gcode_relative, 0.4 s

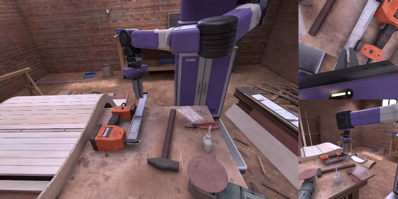R 466 -505 111, 18 6 -98, 60 -80 6, 10. Camera 1068 -401 465, -85 -8 -53, -5 100 -7

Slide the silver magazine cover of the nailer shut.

G91 G1 X-49.9 Y4.7 Z-0.3 A-2.2 B2.9 C15.1 S0.0
